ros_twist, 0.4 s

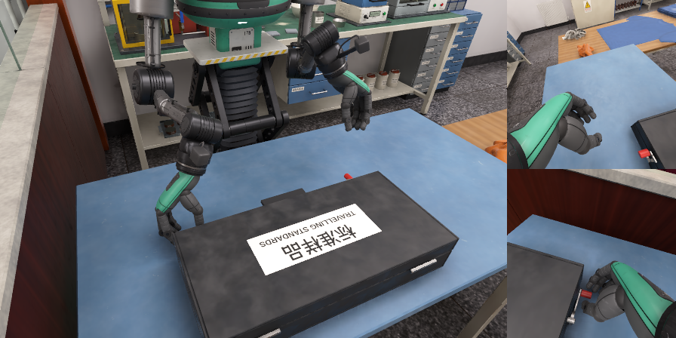R 497 -311 30, 41 18 -90, -10 -96 -25, 23, tips 15 28 125, 21 66 126, 4 66 126, -13 66 121, -27 69 109. L 414 141 144, 41 -15 -90, 9 -98 20, 28, tips 15 -25 125, 21 -68 126, 4 -68 125, -13 -69 121, -27 -71 109. Base. Camera 953 -377 546, -72 33 -61, 41 91 1

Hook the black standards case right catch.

right_twist: {linear: {x: 0.000, y: 0.000, z: 0.000}, angular: {x: 0.00, y: 0.00, z: 0.00}}
right_gripper: {position: 0.006}
right_thumb: {thumb_x: 0.000, thumb_y: 0.016, thumb_z: 0.000}
right_index: {index_x: 0.000, index_y: -0.018, index_z: 0.000}
right_middle: {middle_x: 0.000, middle_y: -0.020, middle_z: 0.000}
right_ring: {ring_x: 0.000, ring_y: -0.016, ring_z: 0.000}
right_little: {little_x: 0.000, little_y: -0.015, little_z: 0.000}
left_twist: {linear: {x: 0.000, y: 0.000, z: 0.000}, angular: {x: 0.00, y: 0.00, z: 0.00}}
left_gripper: {position: 0.028}
left_thumb: {thumb_x: 0.000, thumb_y: 0.000, thumb_z: 0.000}
left_index: {index_x: 0.000, index_y: 0.000, index_z: 0.000}
left_middle: {middle_x: 0.000, middle_y: 0.000, middle_z: 0.000}
left_ring: {ring_x: 0.000, ring_y: 0.000, ring_z: 0.000}
left_little: {little_x: 0.000, little_y: 0.000, little_z: 0.000}
cmd_vel: {linear: {x: 0.000, y: 0.000}, angular: {z: 0.000}}
